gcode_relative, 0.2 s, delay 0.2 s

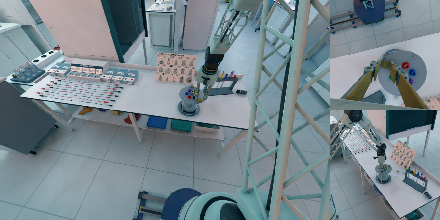R 747 72 206, 0 0 -100, 36 93 0, 38. Base. Camera 55 223 865, 62 11 -78, 18 -98 0

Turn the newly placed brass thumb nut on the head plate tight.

G91 G1 X0.3 Y0.2 Z-0.1 A-0.1 B0.2 C-16.7 S11.0
